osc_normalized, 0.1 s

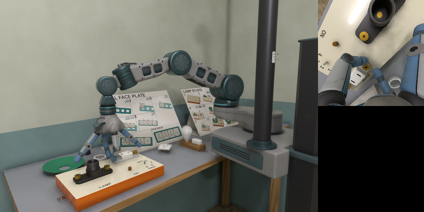R 279 562 68, 0 -1 -100, 99 13 -1, 24, tips 0 -23 158, 124 0 138, 0 21 157, -124 0 138. Base. Camera -506 765 374, 88 -46 -15, -47 -88 -2

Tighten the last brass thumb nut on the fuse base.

[-0.004, -0.008, 0.000, -0.002, -0.002, -0.010, 0.72, 0.000, 0.000, 0.000, 0.000, 0.000, 0.000, 0.000, 0.000, 0.000, 0.000, 0.000, 0.000, 0.000, 0.000, 0.000]
